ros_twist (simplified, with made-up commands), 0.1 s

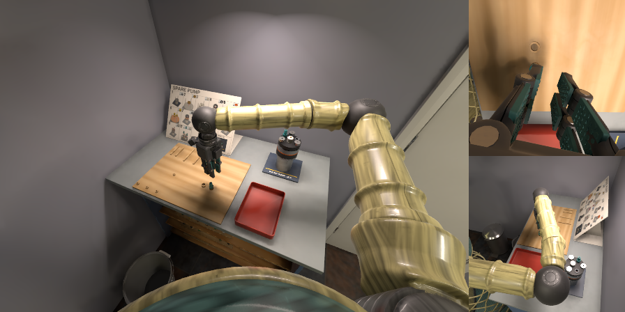R 635 -43 991, -1 -1 -100, 61 -79 0, 23. Base. Head -13 43. Camera 132 -19 1527, 71 -17 -68, -23 -97 0

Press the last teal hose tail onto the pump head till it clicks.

twist: {linear: {x: -0.012, y: 0.052, z: -0.036}, angular: {x: 0.00, y: 0.00, z: 0.00}}
gripper: {position: 0.023}
cmd_vel: {linear: {x: 0.000, y: 0.000}, angular: {z: 0.00}}
head: {pan: 0.00, tilt: 0.00}
